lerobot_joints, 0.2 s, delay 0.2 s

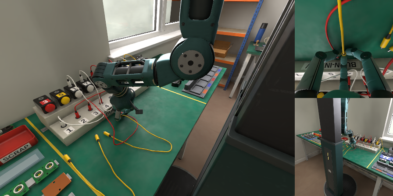R joints -18 -10 88 -29 -95 -32, 323 7 21, 29 -1 -96, 52 84 15, 11, tips 0 -14 152, 12 7 153, -12 7 151. Torso joints 830. Base. Camera -44 304 442, 48 -66 -58, -80 -59 2
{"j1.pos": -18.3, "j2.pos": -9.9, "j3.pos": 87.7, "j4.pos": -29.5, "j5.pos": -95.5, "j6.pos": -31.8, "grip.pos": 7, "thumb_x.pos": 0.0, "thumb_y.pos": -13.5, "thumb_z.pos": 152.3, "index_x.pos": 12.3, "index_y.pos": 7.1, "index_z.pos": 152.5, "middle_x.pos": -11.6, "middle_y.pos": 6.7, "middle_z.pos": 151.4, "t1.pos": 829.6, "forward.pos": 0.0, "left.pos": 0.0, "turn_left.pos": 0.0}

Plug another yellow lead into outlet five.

{"j1.pos": -13.9, "j2.pos": -1.4, "j3.pos": 81.0, "j4.pos": -27.9, "j5.pos": -106.1, "j6.pos": -43.7, "grip.pos": 0, "thumb_x.pos": 0.0, "thumb_y.pos": -10.2, "thumb_z.pos": 150.9, "index_x.pos": 8.3, "index_y.pos": 4.7, "index_z.pos": 150.8, "middle_x.pos": -9.1, "middle_y.pos": 5.7, "middle_z.pos": 150.5, "t1.pos": 829.6, "forward.pos": -0.1, "left.pos": 0.0, "turn_left.pos": 0.0}
